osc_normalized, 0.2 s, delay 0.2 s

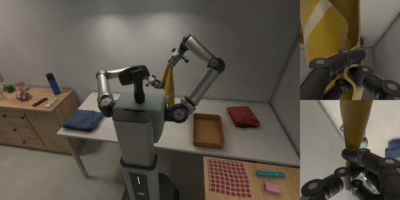R 562 -134 512, 23 52 -82, -96 29 -8, 0, tips 0 5 139, 23 -1 142, 0 14 151, -23 -10 141. L 600 -45 270, -6 -83 -56, 99 -13 8, 0, tips 0 7 145, 23 11 141, 0 -9 148, -23 7 143. Base. Camera -757 -271 1108, 79 20 -58, 20 -98 -7

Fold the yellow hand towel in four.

[0.040, 0.002, 0.012, 0.004, -0.014, -0.144, 1.00, 0.000, 0.000, 0.000, 0.000, 0.000, 0.000, 0.000, 0.000, 0.000, 0.000, 0.000, 0.000, 0.030, 0.135, 0.086, 0.091, -0.082, 0.062, 1.00, 0.000, 0.000, 0.000, 0.000, 0.000, 0.000, 0.000, 0.000, 0.000, 0.000, 0.000, 0.000, 0.000, 0.000, 0.000]
